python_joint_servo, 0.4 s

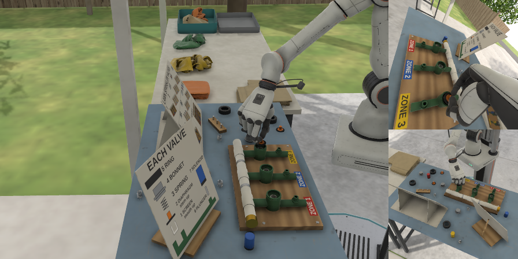R joints -16 6 129 38 43 -108, 448 224 945, -2 -8 -100, 27 96 -8, 0, tips 24 51 155, 27 76 157, 9 62 95, -15 59 84, -31 58 76. Torso joints 541. Base. Camera 192 1454 1723, 34 -79 -51, -92 -38 -1
arm.servo_j([-0.281, 0.103, 2.254, 0.657, 0.755, -1.877])
arm.gripper.move(0.000)
arm.move_thumb(0.024, 0.051, 0.155)
arm.move_index(0.027, 0.076, 0.157)
arm.move_middle(0.009, 0.062, 0.095)
arm.move_ring(-0.015, 0.059, 0.084)
arm.move_little(-0.031, 0.058, 0.076)
torso.move(0.541)
base.move(0.000, 0.000, 0.000)

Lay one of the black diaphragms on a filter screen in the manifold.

arm.servo_j([-0.280, 0.111, 2.261, 0.684, 0.742, -1.902])
arm.move_thumb(0.024, 0.055, 0.153)
arm.move_index(0.026, 0.073, 0.155)
arm.move_ring(-0.015, 0.060, 0.083)
arm.move_little(-0.030, 0.058, 0.076)
